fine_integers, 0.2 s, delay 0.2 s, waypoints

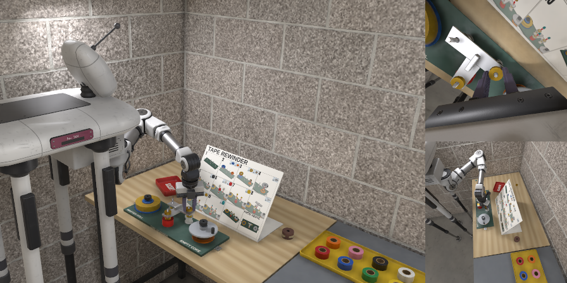R 518 -142 87, 7 9 -99, 81 -58 1, 28. Base. Camera -571 -1256 996, 69 63 -36, 68 -73 3
51763,-14199,8666,-27464,-14120,-1690,2816,0,0,0

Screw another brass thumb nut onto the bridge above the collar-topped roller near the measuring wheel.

51697,-14194,8557,-27470,-14125,-1664,4611,-10,38,0
